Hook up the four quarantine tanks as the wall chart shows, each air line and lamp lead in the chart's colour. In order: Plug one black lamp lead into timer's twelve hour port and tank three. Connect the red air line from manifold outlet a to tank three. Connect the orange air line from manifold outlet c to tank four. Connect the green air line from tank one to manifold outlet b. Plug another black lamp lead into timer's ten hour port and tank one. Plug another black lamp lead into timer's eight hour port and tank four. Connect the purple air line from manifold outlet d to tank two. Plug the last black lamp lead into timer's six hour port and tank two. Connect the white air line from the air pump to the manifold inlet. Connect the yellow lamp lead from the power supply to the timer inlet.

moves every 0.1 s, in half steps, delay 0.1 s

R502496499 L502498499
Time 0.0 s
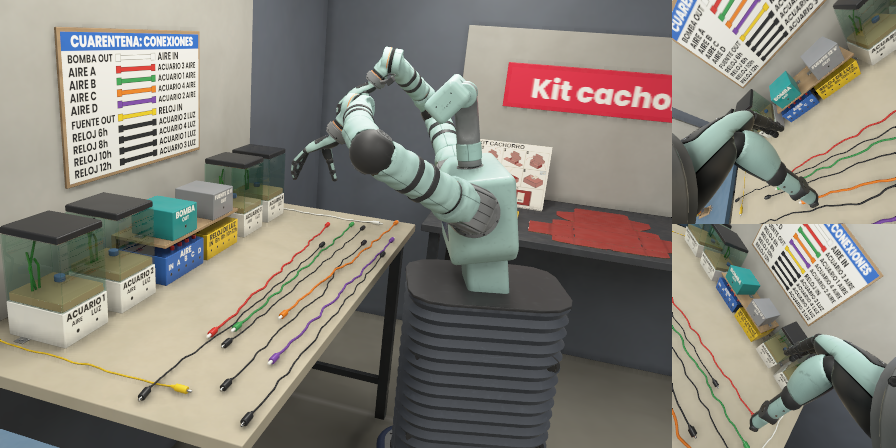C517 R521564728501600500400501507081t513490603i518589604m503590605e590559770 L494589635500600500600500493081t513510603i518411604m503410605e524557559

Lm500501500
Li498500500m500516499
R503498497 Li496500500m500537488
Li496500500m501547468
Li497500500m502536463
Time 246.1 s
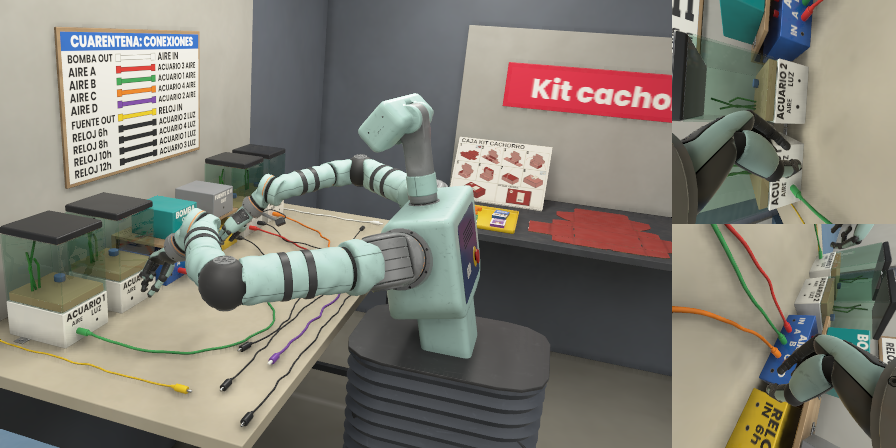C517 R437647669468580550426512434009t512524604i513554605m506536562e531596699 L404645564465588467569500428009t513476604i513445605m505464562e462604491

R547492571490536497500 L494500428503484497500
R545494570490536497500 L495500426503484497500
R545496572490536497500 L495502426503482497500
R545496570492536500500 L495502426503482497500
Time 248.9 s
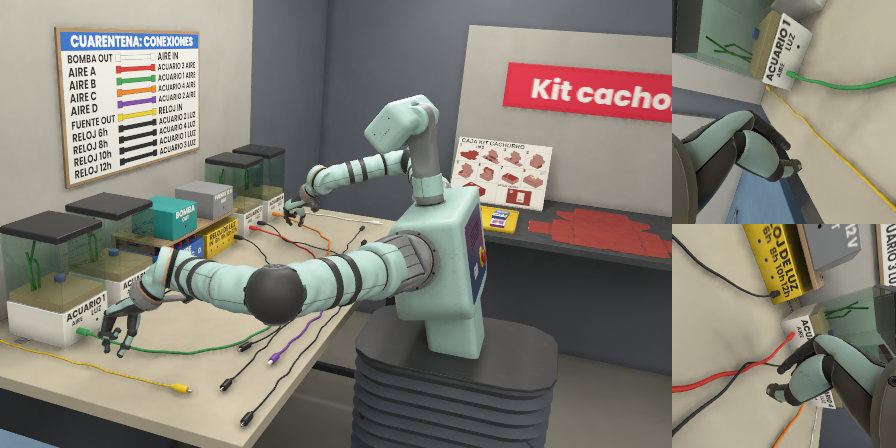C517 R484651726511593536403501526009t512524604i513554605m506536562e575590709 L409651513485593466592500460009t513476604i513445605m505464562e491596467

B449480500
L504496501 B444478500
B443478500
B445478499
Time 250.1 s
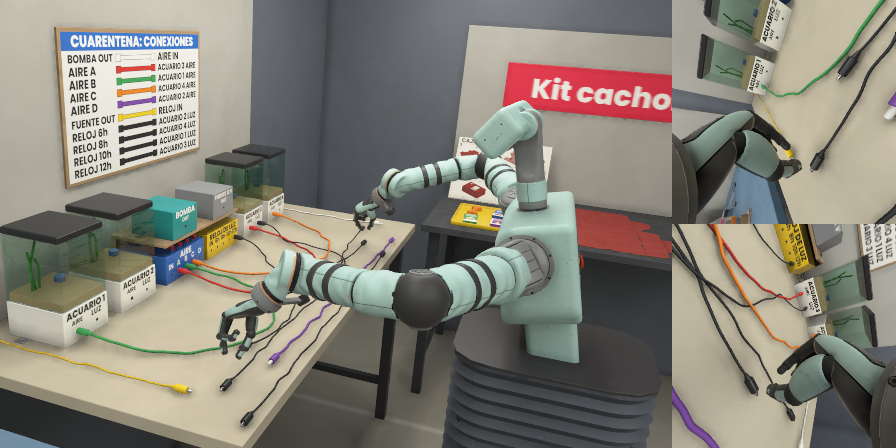C517 R534651728511593536403501526009t512524604i513554605m506536562e624590711 L459651516485593465592500460009t513476604i513445605m505464562e540597470

hold
hold
hold
hold
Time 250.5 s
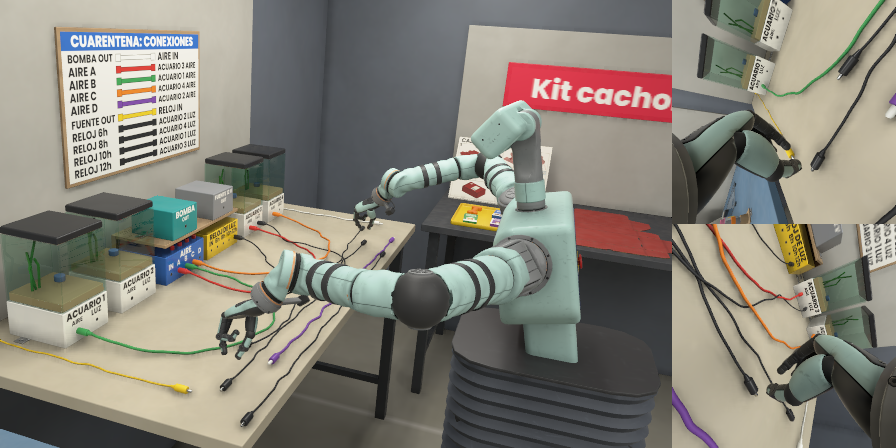C517 R535650728510593536403501526009t512524604i513554605m506536562e625590711 L460650515485593466592501460009t513476604i513445605m505464562e540596469

hold
hold
hold
hold
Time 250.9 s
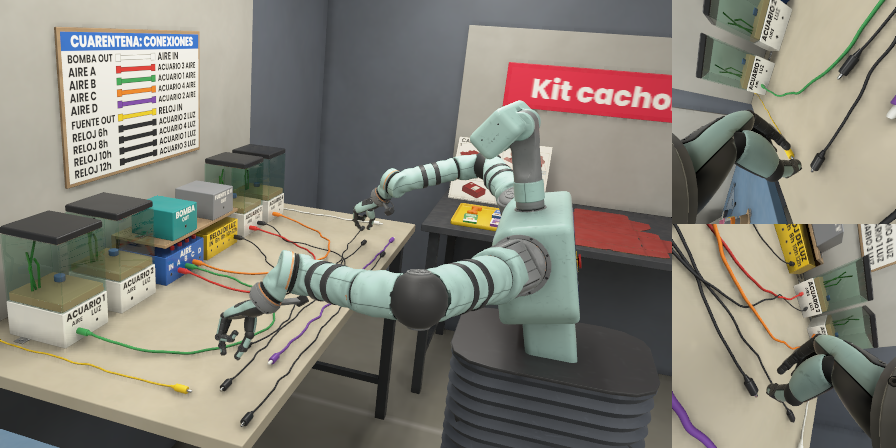C517 R534651728511593536403501526009t512524604i513554605m506536562e624590711 L460650515485593465592500460009t513476604i513445605m505464562e540596469

hold
hold
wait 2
R502500499502500499500 L502500501498500501500
R502504499507500498500 L502504501493500502500
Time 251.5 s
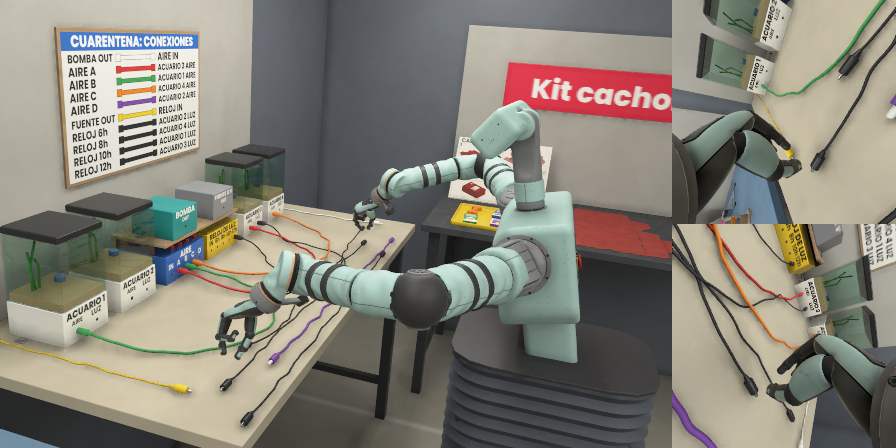C517 R535651728511592537403501526009t512524604i513554605m506536562e624590711 L460651515484592465592500460009t513476604i513445605m505464562e540596470

R501512498513500497500 L502510501488500505500
R499516498518502496500 L503516503483500508500
R501518496519502497500 L503520503481500509500
R502520494520500495500 L501520502481500507500
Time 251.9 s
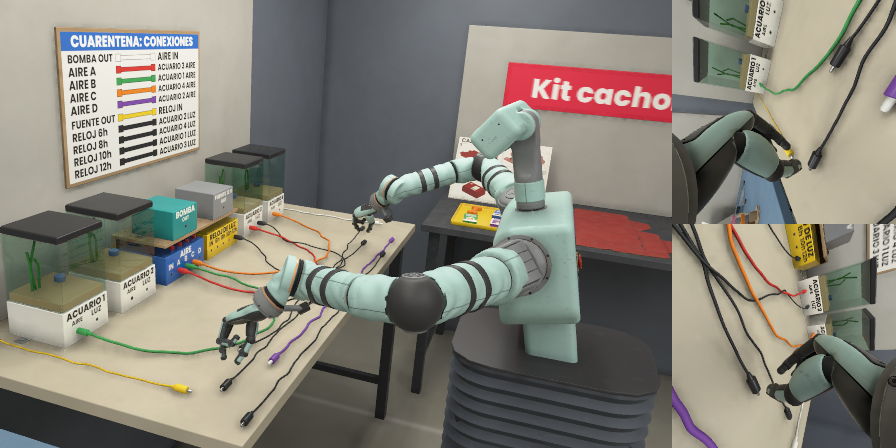C517 R534654728514587547404500527009t512524604i513554605m506536562e621592711 L460654515480587454592500460009t513476604i513445605m505464562e538599471

R501520496520500495500 L503518503481498507500
R501518498518502496500 L503516503483498508500
R501514498516502496500 L501514502486500507500
R501514496516500496500 L501514502486500505500
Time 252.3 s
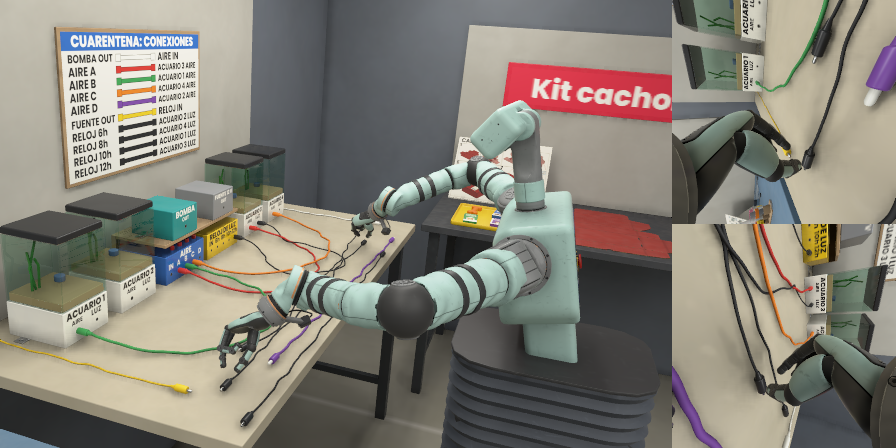C517 R534659728517579559404500528009t512524604i513554605m506536562e617596711 L459658516476579444592500461009t513476604i513445605m505464562e535604474

R503512497513500497500 L504514501488500505500
R501512498511500499500 L504512501488500505500
R501514498507500498500 L502514499
R502518499504500499500 L502518501498500501500
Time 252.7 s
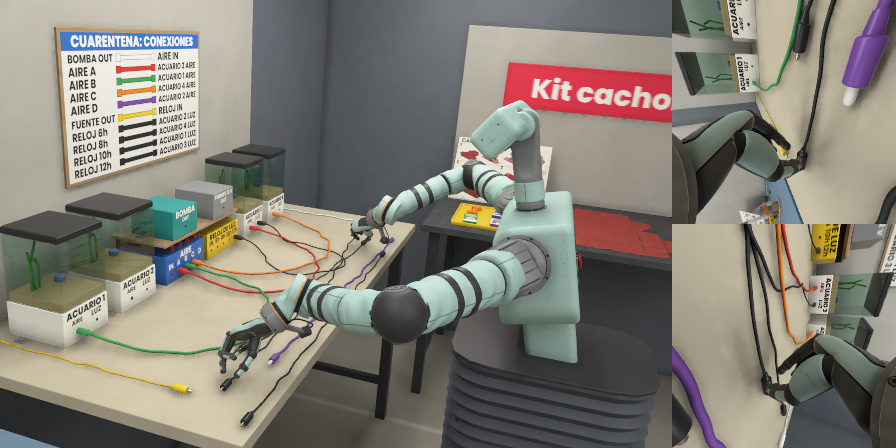C517 R534662728519574565404500528009t512524604i513554605m506536562e615599710 L460662516474574438592500461009t513476604i513445605m505464562e534607475

R502516499 L502516501
R502512501t500502500i500497500 L502512499t500498500i500502500
R502506501t501503499i501497499 L502506499t500497500
R502502499t501507498i501493498m500500498 L502502501t500493498i501507498m500500498
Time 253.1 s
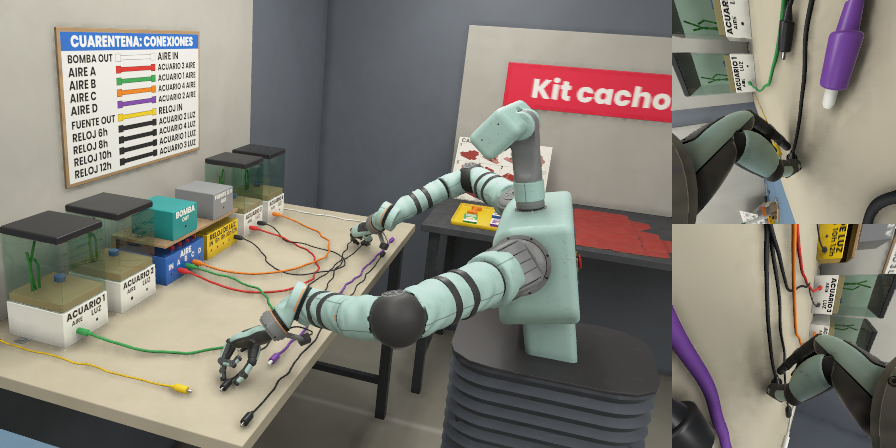C517 R534666728519573566404500528007t512525604i513553605m506536562e614601710 L460665516473573437592500461007t513475604i513447605m505464562e534609476

R502500499t501500500i500499500m500500501 L502500501t500501500i500501500m500500501
Rt500502500i500497500m499500500 Lt501497499i501503499m500499500
Rt501505499i501494499m500500498 Lt501496499i501503499m500500498
Rt501507498i501493498 Lt501495499i501505499
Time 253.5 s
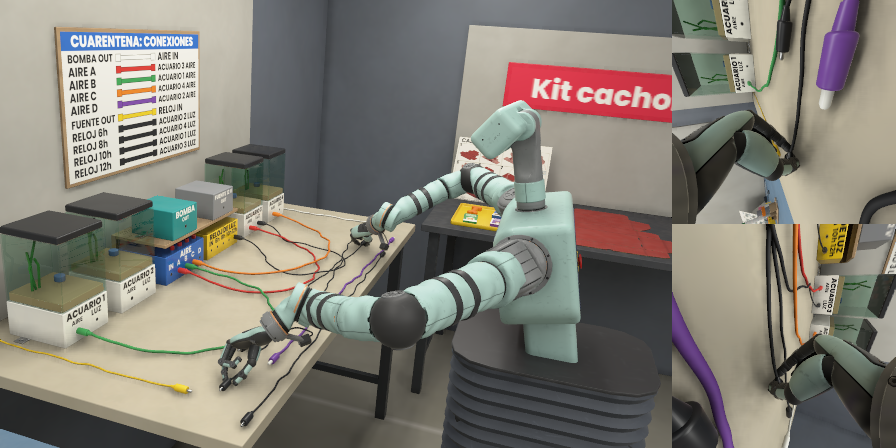C517 R534666728519573566404499528002t513529603i513549605m505536561e614601710 L460666516473573437592500461002t513471603i513450604m506463561e533609476

Ri501493498m500500497 Lt501495499m500500497
Rt500504499i501494498m500500497 Lt501496499i501505499m500500497
hold
Rt500504499m500500497 Lt500496499i501506498m500500497
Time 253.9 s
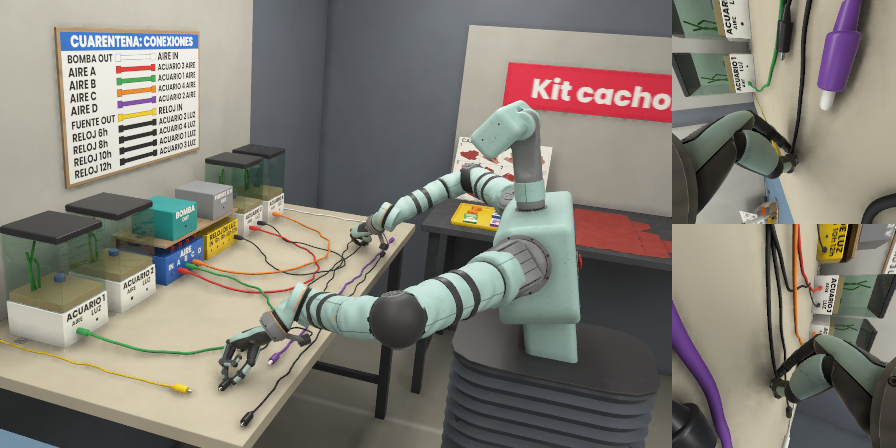C517 R534666728518573566404499528000t513532603i514547604m505537557e614601710 L459666516473573437592500461000t513468603i514452604m506463557e533609476

Ri501494498
Rm500500497 Lt500496499i501506498m500500497
hold
R502492499m500500498 L504490501
R503480497m500501498 L504480501t500495499m500499499
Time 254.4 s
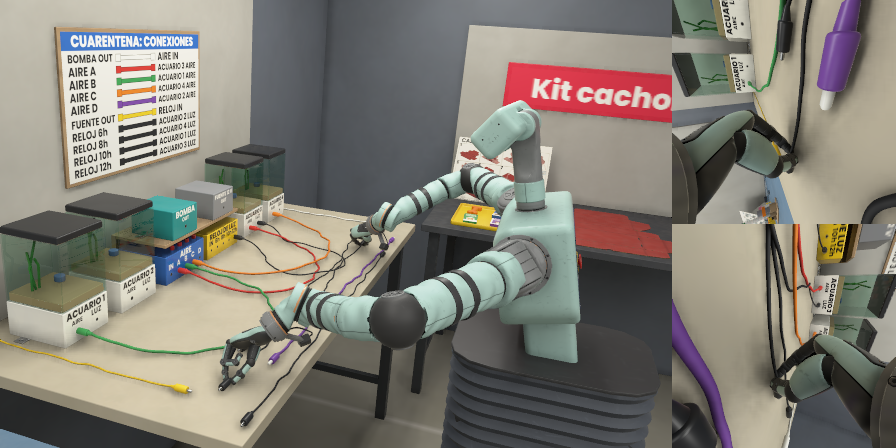C517 R534666728519573566404499528000t513532603i514547604m505537554e614601710 L460665516473573437592500461000t513468603i514452604m506463554e533609476

R503458495500502500500t500501500i500497499 L506458502t500498499i500503499
R504436493t500499501i500499500m500501500 L510436503498498501500t500500501i500501500m500499500
R509418488502502499500m500500502 L516418502498496501500m500500502
R519406484502504499500t500501500m500499503e511456497 L524408502498494501500t500499500
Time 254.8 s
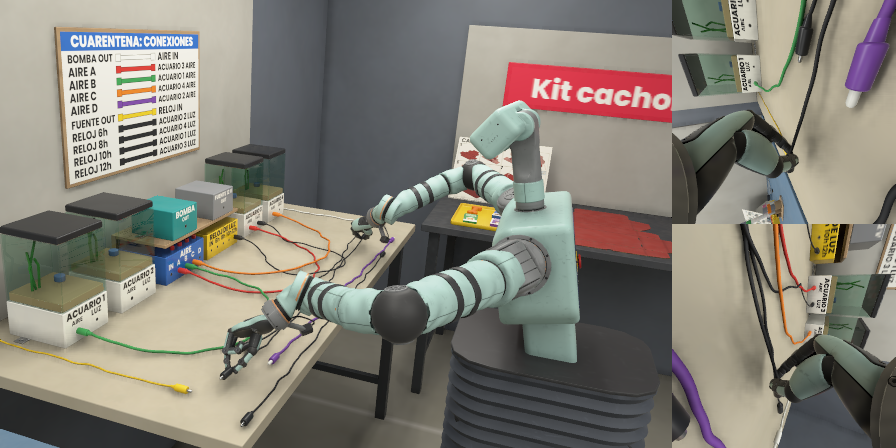C517 R535655727519573566404500529000t513530604i514547604m505538553e617595710 L461655517474573437592500462000t513469604i514452604m506462553e535603474

R528410481502506499500t500503499i500498499e519456499 L533410499498494501500t500497499i500503499
R537420479502506499500t500504499i500497499 L541420492498494501500t500496498i500504499
R541440480502504499500i501496499 L544440489496496499500t500496498
R538456483502504499500t501505499i501495499m500501499 L540456488498496499500t500494498i501506498m500500499
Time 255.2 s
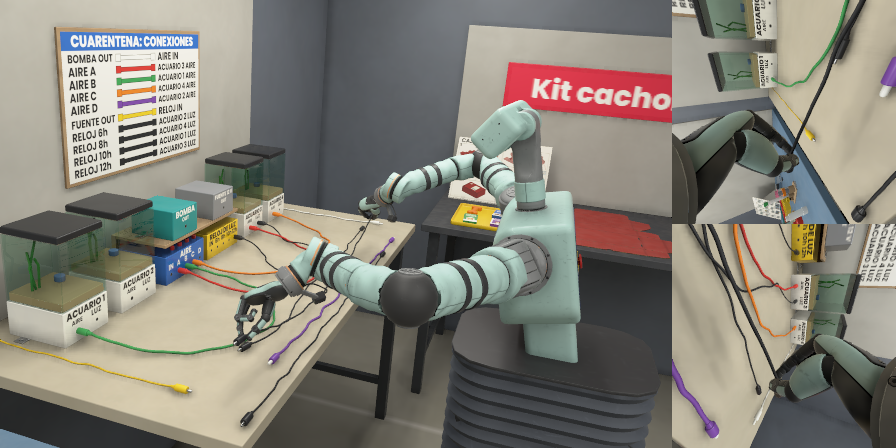C517 R541637722522572566405500532000t513531604i514547604m505537556e623587710 L469637516475571435594501465000t513469604i514452604m506463555e538595471

R530474489t501506498i501493498m500501498 L532472490i501507498m500500498
R520484493t501507498 L520484493498496499500t501494498
R512492495t500504499i500496499 L511492497498498499500t500497499i500504499
R504496499t500502500i500498500 Lt500498500i500501500
